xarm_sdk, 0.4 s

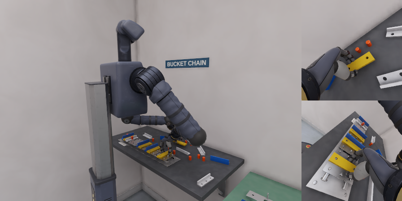R 344 39 42, -1 0 -100, -18 98 1, 34, tips 15 21 124, 25 70 125, 7 70 125, -10 42 56, -22 41 51. L 554 166 31, 1 0 -100, -97 -24 -1, 28, tips 15 -24 124, 24 -68 125, 6 -68 125, -9 -40 58, -21 -40 53. Base. Camera -322 -890 617, 50 85 -18, 86 -51 -2
right.set_servo_cartesian([343.7, 38.8, 42.4, 179.6, -0.5, -169.5])
right.set_gripper_position(305)
right.move_thumb(15.1, 20.9, 124.4)
right.move_index(24.5, 70.4, 125.3)
right.move_middle(6.6, 70.4, 125.3)
right.move_ring(-9.9, 41.7, 56.3)
right.move_little(-21.9, 41.5, 50.9)
left.set_servo_cartesian([553.9, 166.0, 30.8, -179.2, 0.0, -76.0])
left.set_gripper_position(252)
left.move_thumb(15.2, -24.2, 124.0)
left.move_index(23.5, -67.7, 125.2)
left.move_middle(5.6, -67.8, 125.1)
left.move_ring(-9.4, -40.2, 58.0)
left.move_little(-21.2, -40.0, 53.0)
base.move(0.0, 0.0, 0.0)

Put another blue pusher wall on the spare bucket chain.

right.set_servo_cartesian([360.1, 22.0, 69.2, 179.5, -0.2, -174.4])
right.set_gripper_position(263)
right.move_thumb(15.1, 21.9, 124.4)
right.move_index(23.5, 66.0, 125.3)
right.move_middle(6.6, 65.5, 125.3)
right.move_ring(-9.9, 40.7, 66.3)
right.move_little(-20.9, 39.5, 59.9)
left.set_servo_cartesian([485.6, 204.4, 84.8, -179.3, 0.2, -56.6])
left.set_gripper_position(124)
left.move_thumb(17.1, -48.0, 116.9)
left.move_index(22.3, -56.0, 122.1)
left.move_middle(5.2, -56.2, 121.1)
left.move_ring(-10.0, -41.2, 56.7)
left.move_little(-20.9, -40.5, 52.4)
base.move(0.2, 0.0, 0.0)
